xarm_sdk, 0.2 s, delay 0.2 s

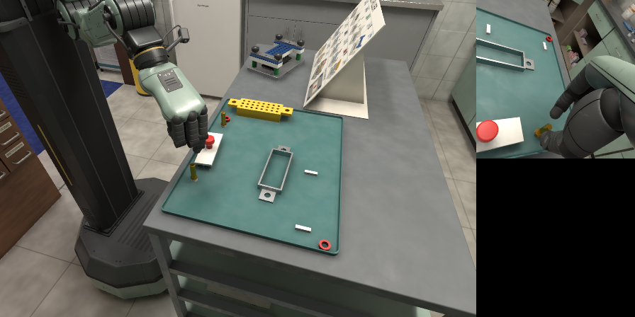R 450 -188 980, 0 1 -100, 86 -50 0, 10, tips 19 35 149, 20 77 150, 8 52 90, -13 48 80. Camera 704 -603 1370, -24 69 -68, 94 34 1
arm.set_servo_cartesian([450.2, -187.6, 980.3, -179.9, -0.4, 59.8])
arm.set_gripper_position(76)
arm.move_thumb(19.2, 35.3, 148.9)
arm.move_index(20.5, 77.2, 150.2)
arm.move_middle(8.2, 52.4, 89.7)
arm.move_ring(-13.2, 48.4, 80.0)

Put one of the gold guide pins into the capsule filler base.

arm.set_servo_cartesian([447.4, -201.1, 970.4, -180.0, 0.1, 59.6])
arm.set_gripper_position(73)
arm.move_thumb(19.6, 35.5, 148.8)
arm.move_index(21.0, 76.5, 149.8)
arm.move_middle(8.2, 52.3, 89.8)
arm.move_ring(-13.3, 47.9, 80.0)
